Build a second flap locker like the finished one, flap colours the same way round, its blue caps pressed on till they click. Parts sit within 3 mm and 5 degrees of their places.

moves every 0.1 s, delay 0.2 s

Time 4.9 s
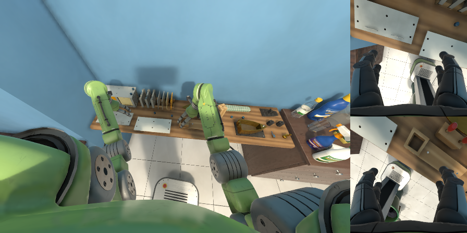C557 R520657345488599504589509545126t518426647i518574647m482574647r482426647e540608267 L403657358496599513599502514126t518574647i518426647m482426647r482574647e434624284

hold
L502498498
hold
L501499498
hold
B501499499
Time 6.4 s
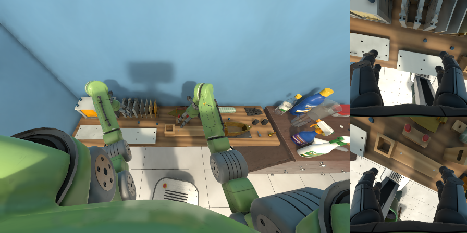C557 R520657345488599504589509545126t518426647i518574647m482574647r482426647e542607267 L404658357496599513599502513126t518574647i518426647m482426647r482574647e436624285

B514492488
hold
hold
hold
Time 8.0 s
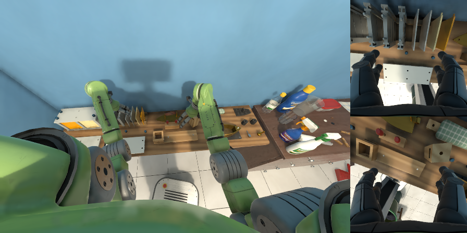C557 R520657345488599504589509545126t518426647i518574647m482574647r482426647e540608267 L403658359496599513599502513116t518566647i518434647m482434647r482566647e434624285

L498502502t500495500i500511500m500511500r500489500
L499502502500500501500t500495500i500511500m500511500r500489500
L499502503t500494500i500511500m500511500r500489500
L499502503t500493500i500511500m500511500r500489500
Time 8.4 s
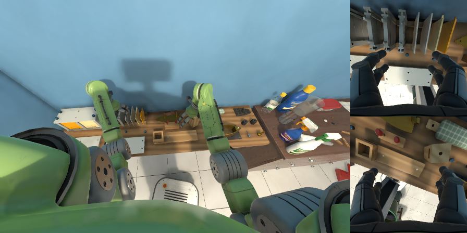C557 R520657345488599504589509545126t518426647i518574647m482574647r482426647e540608267 L402659360496599513599503513095t518557647i518446647m482446647r482554647e434624285

L499502503t500492500i500511500m500511500r500489500
L499502503500501501500t500491500i500512500m500512500r500488500
L499501503t500491500i500512500m500512500r500488500
L499501503t500491500i500512500m500512500r500488500
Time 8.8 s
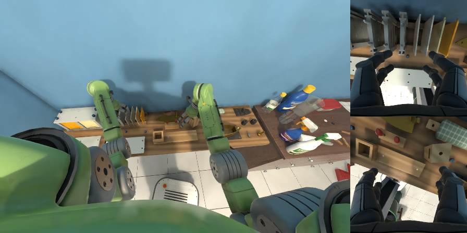C557 R520657345488599504589509545126t518426647i518574647m482574647r482426647e540608267 L401661362495599513599504512074t518549647i518459647m482459647r482541647e433624287

L499502503t500490500i500513500m500513500r500487500
L499502502t500488500i500511500m500511500r500489500
L499502503501500501500t500488500i500506500m500506500r500494500
L499502503t500487500i500504500m500504500r500496500
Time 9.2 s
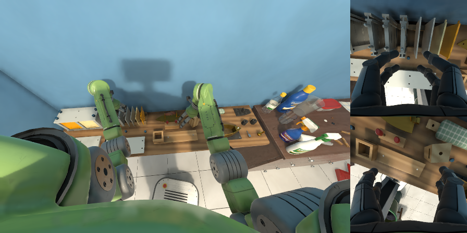C557 R520656345488599504589509545126t518426647i518574647m482574647r482426647e540608267 L401662364494599513599504512044t518536647i518475647m482475647r482525647e433624289

L499502503500501501500t500497499i500505499m500505499r500495499
L499502503t500493498i500513496m500513496r500487496
L499502503t500498500i500501500m500501500r500499500
L499501503t500492498i500506497m500506497r500494497
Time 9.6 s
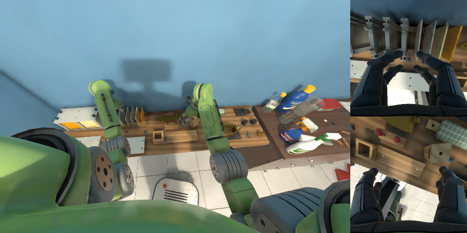C557 R520657345488599504589509545126t518426647i518574647m482574647r482426647e540608267 L400663366493599513599505511027t518523647i518481647m482481647r482519647e433625290

L499502502500501501500t500498501i500493502m500493502r500507502
L499502503
L499501503i500494502m500494502r500506502
L500501503t500501500
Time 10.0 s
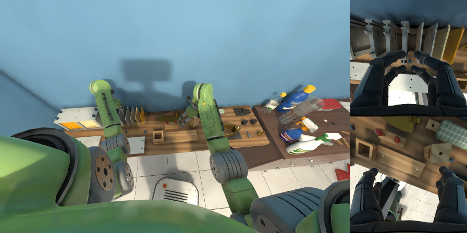C557 R520657345488599504589509545126t518426647i518574647m482574647r482426647e540608267 L399665368493599513599506510017t518518646i518485645m482485645r482515645e432624291

L500502503
L499502503501500501500
L498502503
L499502503500501501500
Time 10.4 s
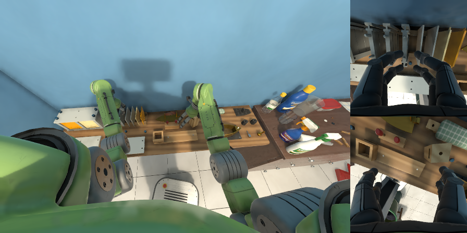C557 R520657345488599504589509545126t518426647i518574647m482574647r482426647e540608267 L398666370493599513599506510022t518519646i518481647m482481647r482519647e432624292

L499502502
L499502503
L499501503
L499502503
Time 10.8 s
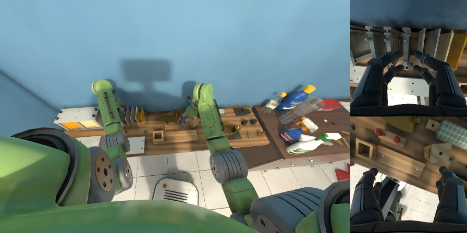C557 R520657345488599504589509545126t518426647i518574647m482574647r482426647e540608267 L397667372491599513599508509023t518520646i518481647m482481647r482519647e431624294

L499502502500501501500
L500500501
hold
hold
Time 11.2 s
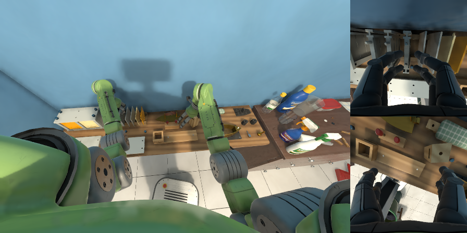C557 R520657345488599504589509545126t518426647i518574647m482574647r482426647e540608267 L397669373491599513599508509023t518520646i518481647m482481647r482519647e431624295

hold
Lt500493501i500494500m500494500r500496501
hold
Lt500492500i500494500m500494500r500495501
Lt500493499i500495500m500495500r500494500
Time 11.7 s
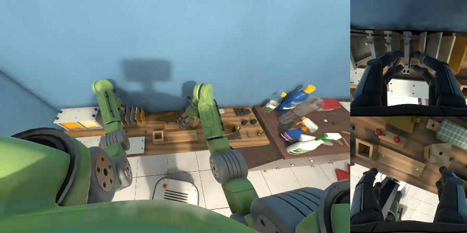C557 R520657345488599504589509545126t518426647i518574647m482574647r482426647e540608267 L397669373491599513599508508021t518515647i518477647m482477647r482517648e431624295

Lr500493499
Lr500494499
hold
hold
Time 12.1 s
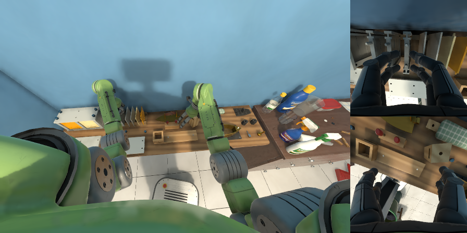C557 R520657345488599504589509545126t518426647i518574647m482574647r482426647e540608267 L397669373491599513599508508019t518508646i518473647m482473647r482511647e431624295

hold
L501507499
L501515499
L501518499
L501516499501499500500
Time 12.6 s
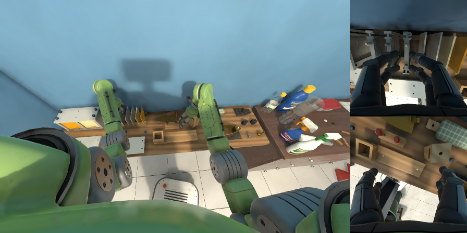C557 R520657345488599504589509545126t518426647i518574647m482574647r482426647e540608267 L397671373491599513599508508019t518508646i518472647m482472647r482508647e431625295

L501510499
hold
hold
hold
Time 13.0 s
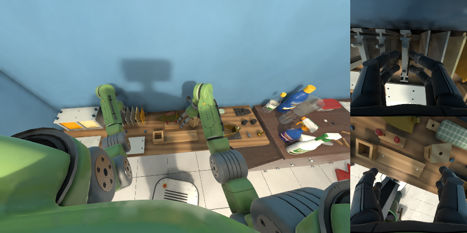C557 R520657345488599504589509545126t518426647i518574647m482574647r482426647e540608267 L397677373491599513599508509019t518508646i518472647m482472647r482508647e431626294

hold
Lt500495497i500507500m500507500r500495497
Li500506500m500506500
Lt500496498i500506500m500506500
R501499499 Li500506500m500506500r500498498
